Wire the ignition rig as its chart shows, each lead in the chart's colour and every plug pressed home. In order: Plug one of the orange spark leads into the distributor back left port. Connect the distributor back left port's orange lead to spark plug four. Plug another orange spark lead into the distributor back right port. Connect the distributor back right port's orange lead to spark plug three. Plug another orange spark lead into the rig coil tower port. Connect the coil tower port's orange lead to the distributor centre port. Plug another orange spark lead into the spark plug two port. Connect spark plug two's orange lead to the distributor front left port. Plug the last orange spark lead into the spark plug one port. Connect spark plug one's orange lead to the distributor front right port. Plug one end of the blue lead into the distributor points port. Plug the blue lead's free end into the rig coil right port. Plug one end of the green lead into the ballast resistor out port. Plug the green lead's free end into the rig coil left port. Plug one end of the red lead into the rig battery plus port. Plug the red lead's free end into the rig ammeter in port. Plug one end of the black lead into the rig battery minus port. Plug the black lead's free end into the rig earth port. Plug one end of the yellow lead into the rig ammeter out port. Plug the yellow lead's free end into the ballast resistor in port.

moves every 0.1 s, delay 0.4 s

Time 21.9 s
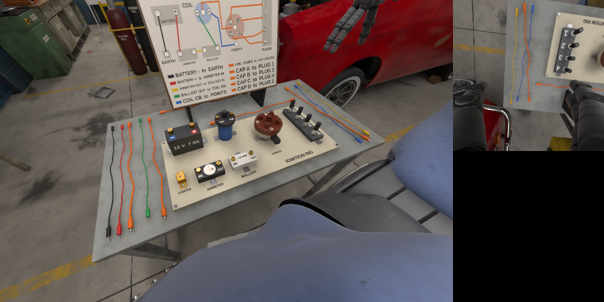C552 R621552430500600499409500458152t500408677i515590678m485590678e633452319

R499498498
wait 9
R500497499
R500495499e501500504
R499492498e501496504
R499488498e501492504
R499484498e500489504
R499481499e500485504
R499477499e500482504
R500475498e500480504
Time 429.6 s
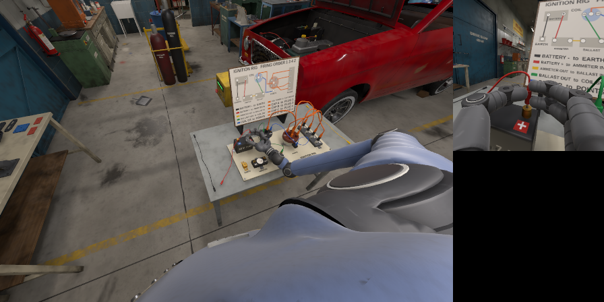C552 R539684437441495581581499559001t500487660i515509661m485513660e652604340

R501510497
hold
hold
hold
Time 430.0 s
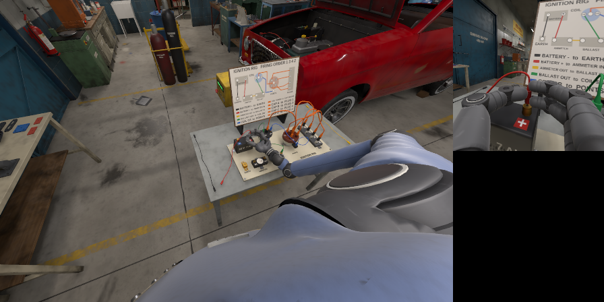C552 R539686437441495581581499559001t500487660i515509661m485513661e651605340

hold
hold
R500502497m500484491
R499499498t500512491i500490493m500490494
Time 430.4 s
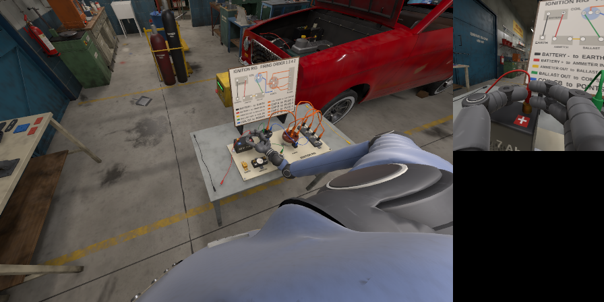C552 R539687437441495581581499559001t500487660i515509662m485513661e651607340

R500498498t500501497i500502497m500499497
R500498498t500492500i500509498m500506499
R499495499498500499500t500491500i500511499m500508499
R499492500496500498500t500492499
Rt500497499i500504500m500503500
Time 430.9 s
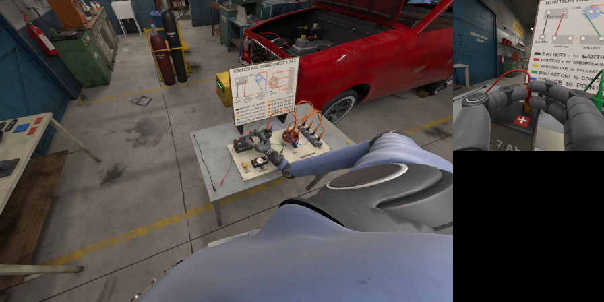C552 R539687437441495581581499559002t500487660i515509662m485513661e651606340

R499497499t500500499i500501500
hold
hold
hold
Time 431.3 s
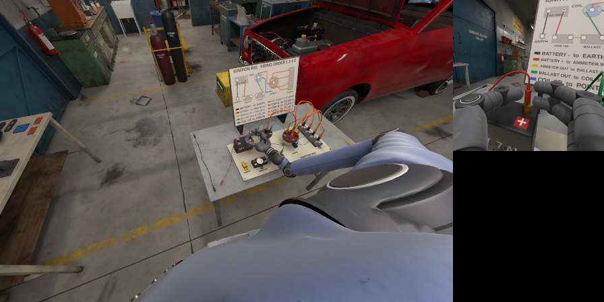C552 R539686437441499581581499559018t500479659i515519660m485519660e652603339

hold
Rt500505500i500495500m500495500
hold
Ri500495500m500495500
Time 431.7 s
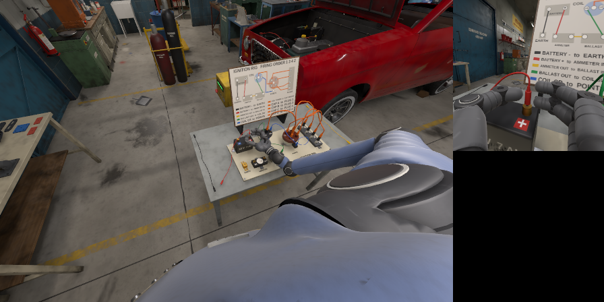C552 R539685437441500581581499559019t500479658i515520660m485520660e653602340

Rt500503500i500495500m500495500
Rt500503500i500495500m500495500
Rt500503500i500495500m500495500
Rt500501500i500495500m500499500
Ri500500499
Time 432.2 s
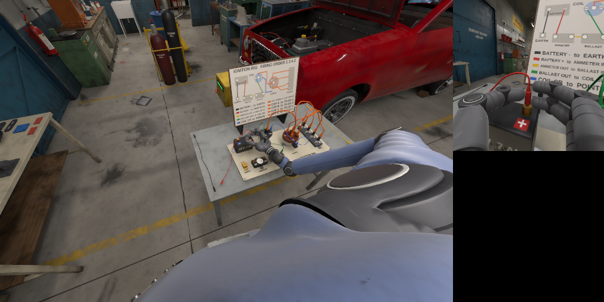C552 R539685437441500581581499559009t500483658i515515660m485515660e653602340

Rt500506496i500497498m500495497
Rt500511492i500493495m500490494
Rt500516490i500489494m500486492
hold
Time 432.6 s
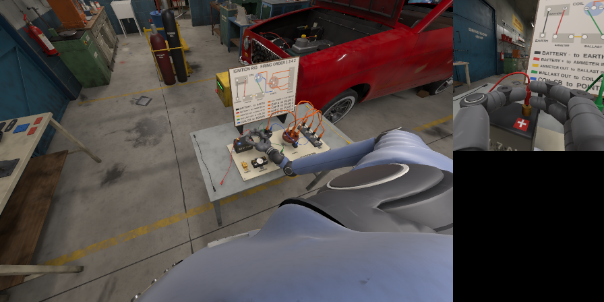C552 R539685437441500581581499559003t500485659i515509660m485512661e653602340

Rt500516489i500488493m500484491
Rt500515491i500495498m500481490
Ri500495498m500480489
hold
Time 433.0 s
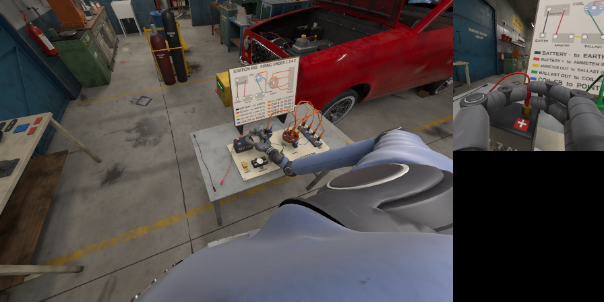C552 R539685437441500581581499559000t500487658i515505657m485514661e653602340

hold
Rt500515491i500495498m500479488
hold
hold
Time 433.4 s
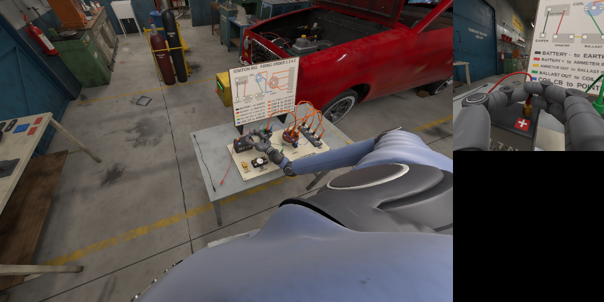C552 R539685437441500581581499559000t500488658i515501655m485514662e653602340

hold
Ri500495497m500478487
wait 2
Rt500508496i500498499m500488494
Rt500500499i500500499m500499500
Rt500499500i500502500m500502500
Rt500497500i500503500m500503500
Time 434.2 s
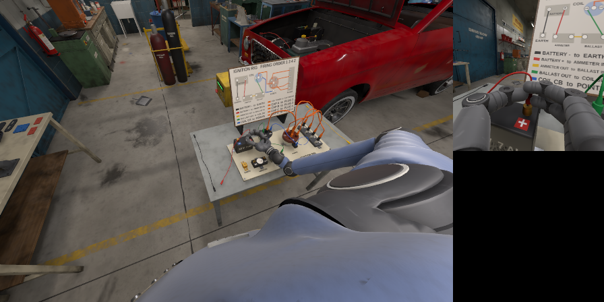C552 R539685437441500581581499559000t500488659i515500656m485514663e653602340

Rt500496500i500504500m500505500
Rt500492500i500513501m500507499
Rt500492500i500516503m500506498
Ri500514503m500503498
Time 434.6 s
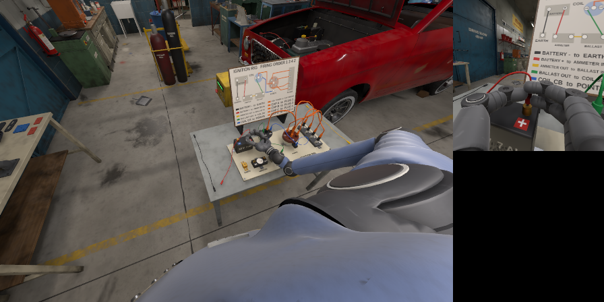C552 R539685437441500581581499559000t500487659i515501656m485515663e653602340

Rt500498500
Ri500504501
Ri500502501
Rm500499500
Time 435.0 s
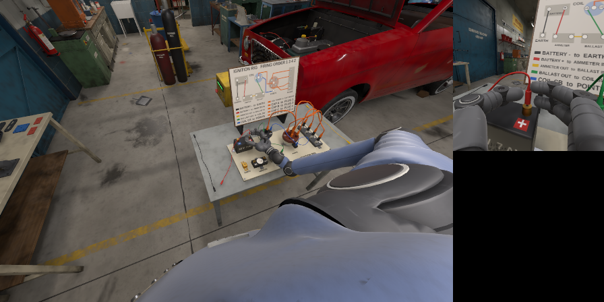C552 R539685437441500581581499559017t500479659i515515658m485521661e653602340

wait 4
R499498499
R498498500
R498498501
hold
hold
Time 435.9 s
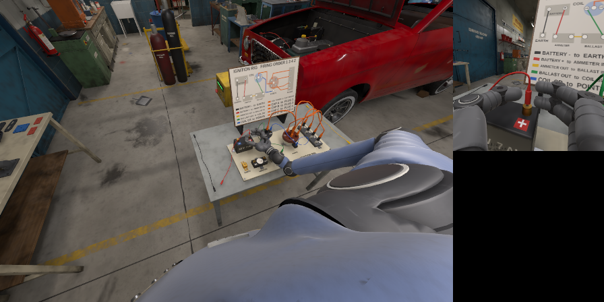C552 R539685437441500581581499559020t500478659i515520660m485521661e653602340

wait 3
Rt500505500i500495501m500494500
hold
Rt500505500i500495500m500494500
Rt500504500i500494500m500494500
Rt500503500i500494500m500494500
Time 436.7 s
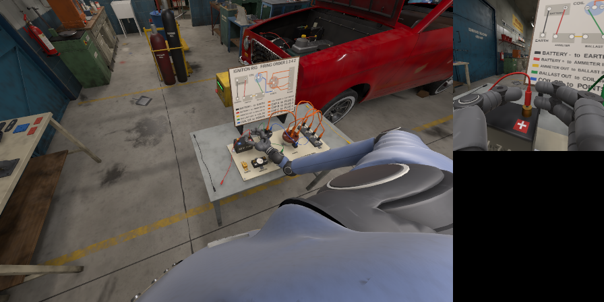C552 R538685438441500581581499559020t500478659i515520660m485521661e653603340

Rt500504500i500495500m500499500
Rt500498500i500494500m500500499
Rt500505496i500496497m500493496
Rt500511493i500492495m500487494
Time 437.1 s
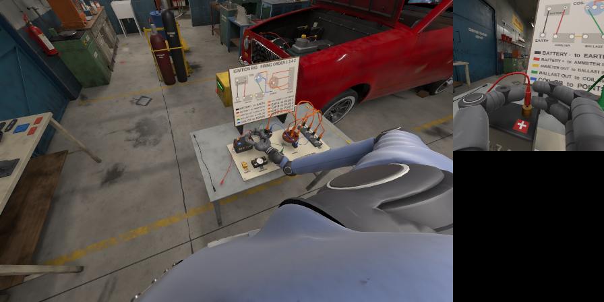C552 R538685438441500581581499559008t500483659i515514660m485514661e653603340

Rt500509495i500495496m500490496
Rt500509495
Rt500510495i500493496m500490495
Rt500510494
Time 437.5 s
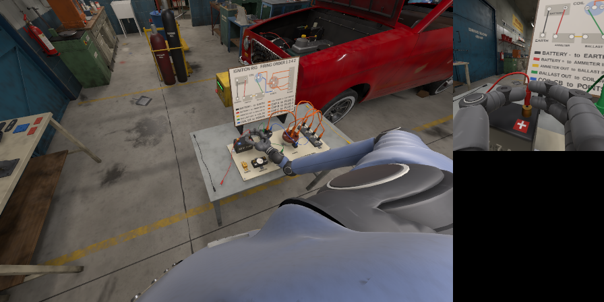C552 R538685438441500581581499559004t500484659i515508660m485513661e653602340

Rt500511494m500489495
hold
Rt500512493i500491495m500488494
hold
hold
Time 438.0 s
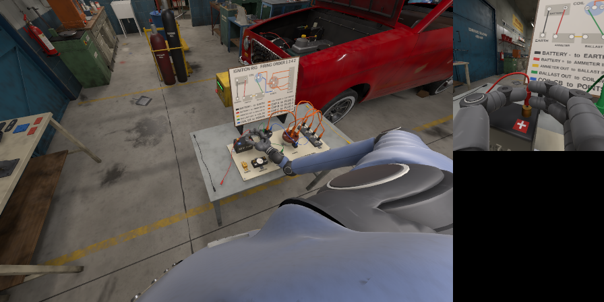C552 R538685438441500581581499559002t500486658i515508660m485512660e653602340

Rt500513492i500490494m500486493
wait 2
Rt500514491i500489493m500485493
hold
Rt500515490i500488493m500485492
hold
R500499497t500516489i500487492m500484491
R502501494
R503503493
R502505494
R501506495t500517489i500487492m500483490
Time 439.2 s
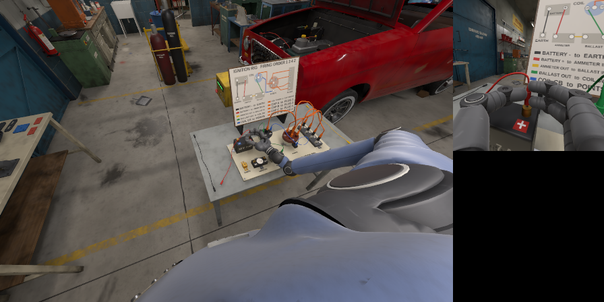C552 R538685438441500581581499559001t500486659i515508660m485511661e653602340

R501508495
R501509496
R501509496
R501509496
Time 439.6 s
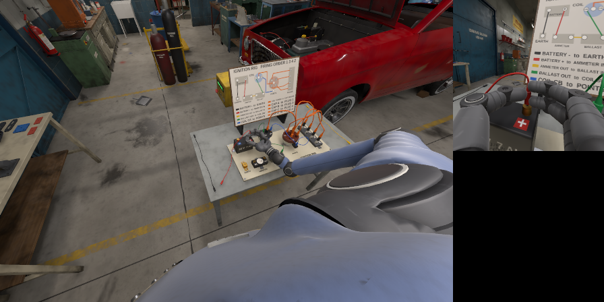C552 R539685437441499581581499559001t500486659i515508660m485512662e653603339

hold
hold
hold
hold
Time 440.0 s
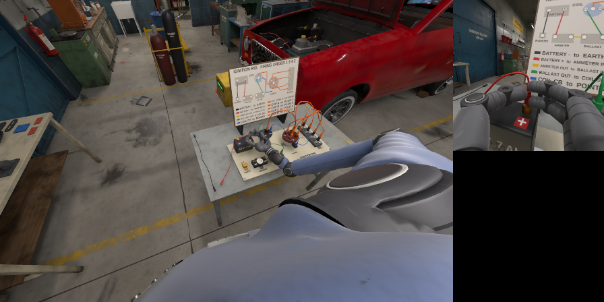C552 R539686438441499581581499559001t500486659i515508661m485511662e652604340

hold
R501503495
R501502495
R501503495e498500502
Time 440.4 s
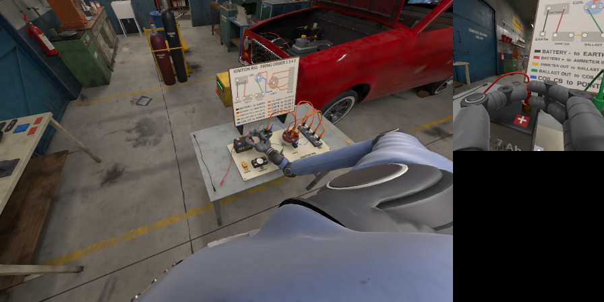C552 R539687437441499581581499559001t500486659i515508661m485511662e652604340

R501504495
R501506495
R501507495
R501508495
R501509495
hold
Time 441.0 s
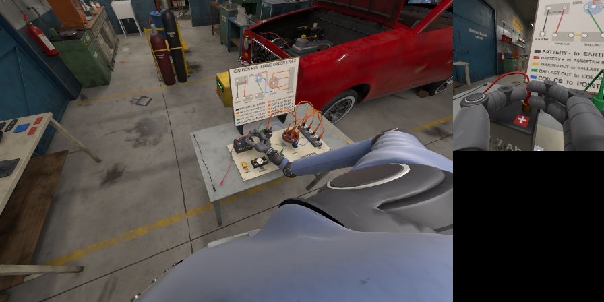C552 R539687437441499581581499559001t500486659i515508661m485511662e652604340

hold
hold
hold
hold
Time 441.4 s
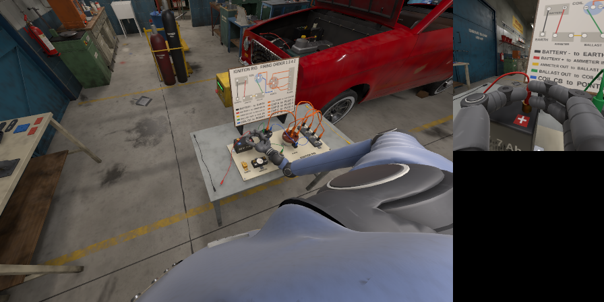C552 R539687438441498581581499559001t500486659i515508661m485512662e652604341

R500503496
R500498498
R499497498
hold
R500497497
hold
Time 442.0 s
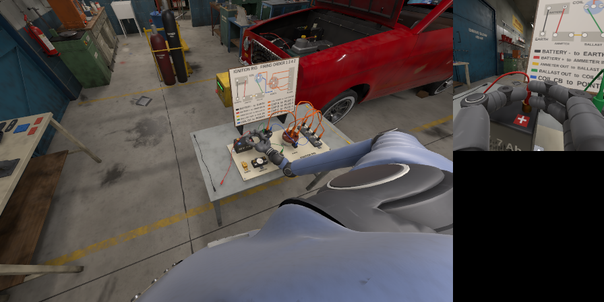C552 R539687438441499581581499559001t500486660i515508661m485511662e652604341

hold
Rt500516489i500488492m500485491
R499498498t500506495i500498496m500495495
Rt500494500i500509499m500506498
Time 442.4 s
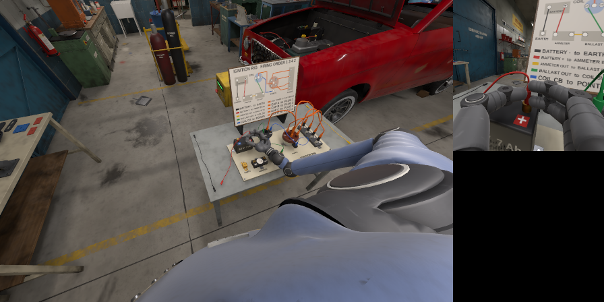C552 R539687437441500581581499559001t500486660i515508661m485511662e652603340

Rt500491499i500512499m500510498
Rt500489500i500513500m500510499
Rt500494500i500507501
Rt500498500m500502500
R501498498
R506492490
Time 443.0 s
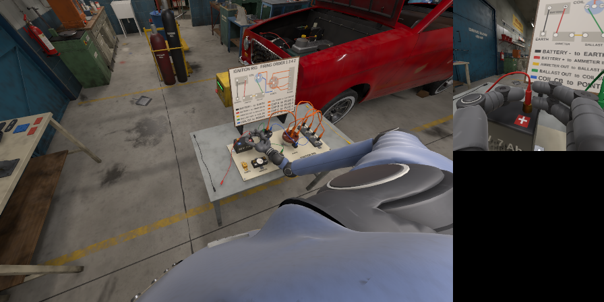C552 R539687437441500581581499559015t500480659i515517659m485518660e652603340

R510487480500501499500
R505486468496505497500
R493490460492510496500
R477498462488515495500e498506500
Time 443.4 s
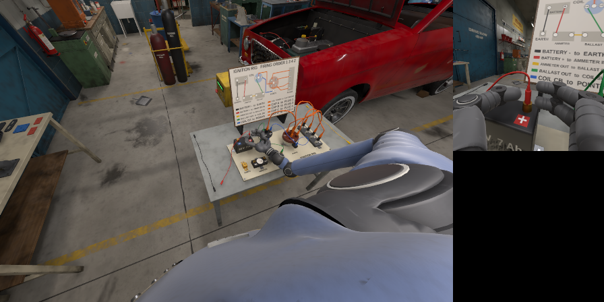C552 R539687436441500581581499559023t500476658i515522660m485522660e652603340

R465508469486517494500e485524506
R459513475484517494500e476535509
R459514477482517496500e471539509
R461512478480516498500e468537510
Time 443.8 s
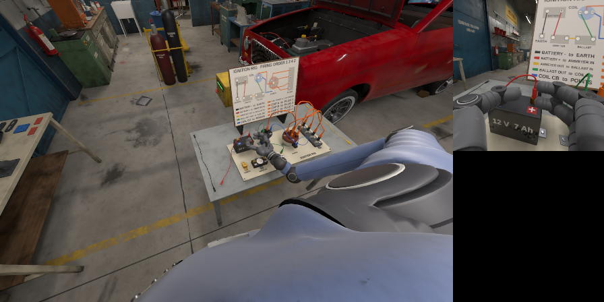C552 R540683424450509586586500551023t500476659i515522660m485522660e657598337

R462511478478516499500e466535512
R464511479477516501500e467530513
R465512481477515503500
R471514485481513504500
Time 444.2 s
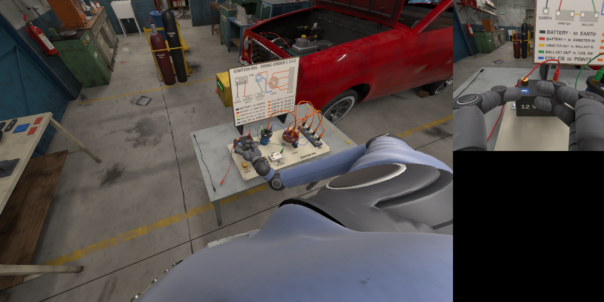C552 R525689414472533590596503529023t500476659i515522660m485522660e649610339

R477515488485511504500
R482515489488509504500e500521480
R485514489490507503500e503528469
R488514489492506503500e500540456
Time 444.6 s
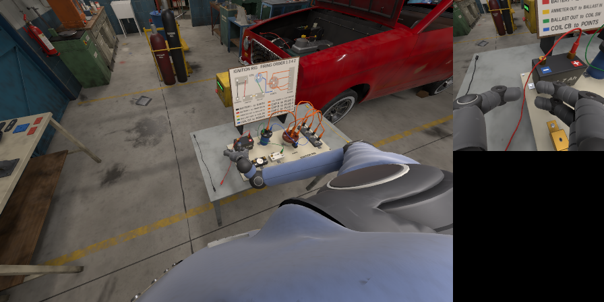C552 R512695406488560579599511506023t500476659i515522660m485522660e635624344

R488514488492505503500e494553442
R488513486492505502500
R490510486492505502500
R490509486491505502500
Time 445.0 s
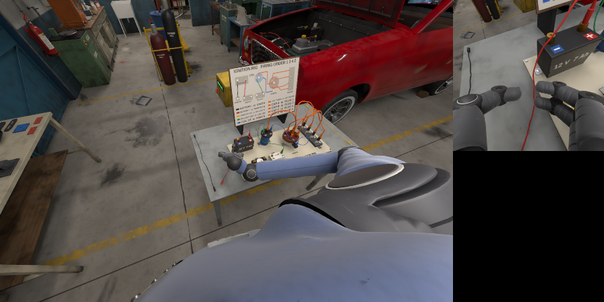C552 R505702403495571570598516491023t500476659i515522660m485522660e631631342

R492506485491504501500
R492502484491504500500
R492499484491504500500
R492499484490504500500e459532461
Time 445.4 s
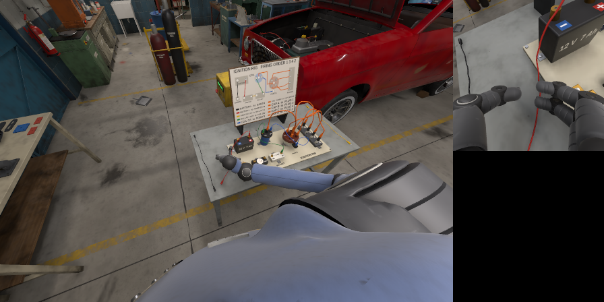C552 R501708398497579562597517482023t500476659i515522660m485522660e626651321

R492497481489504500500e458526470
R490492475485505500500e450525474
R489489467480506501500e443524476
R488488463478506501500e442520482
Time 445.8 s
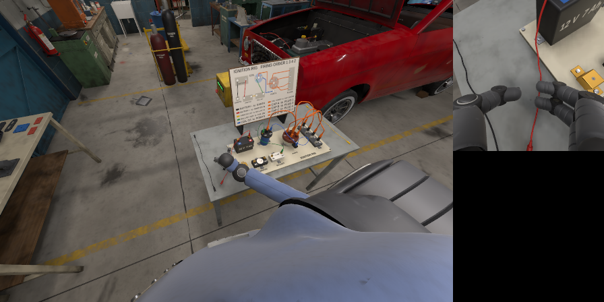C552 R499709392499587550596515475023t500476659i515522660m485522660e611672296

R489490465478506500500
R492494476484504500500
R494498487491502500500
R496499493495502500500e485503497
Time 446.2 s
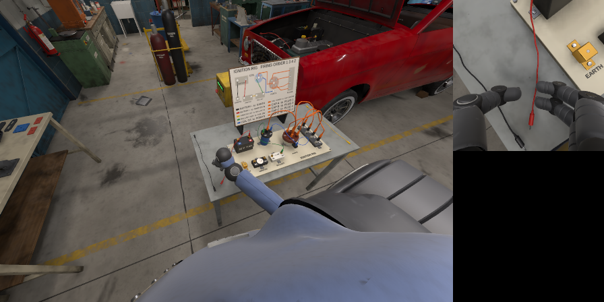C552 R496707380500596527593510465023t500476659i515522660m485522660e590683281

R495498494496501500500e468506482
R495500493496501500500e447509463
R497504490496501500500e442508457
R499508491496501500500e462504471
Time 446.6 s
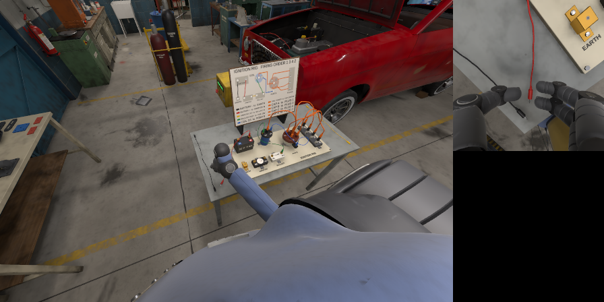C552 R494706371500600508591503459023t500476659i515522660m485522660e576687277

R499510494e484501488
R500507498499501499500e497500497
hold
hold
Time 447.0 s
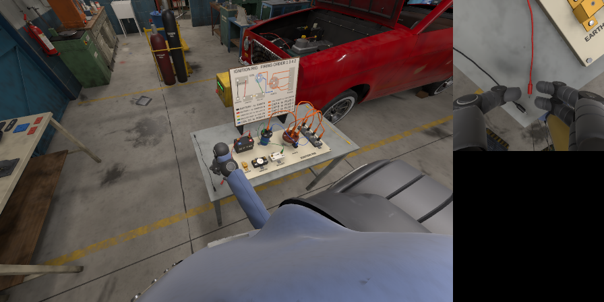C552 R493708368500600502591501458023t500476659i515522660m485522660e558690264

hold
hold
hold
hold
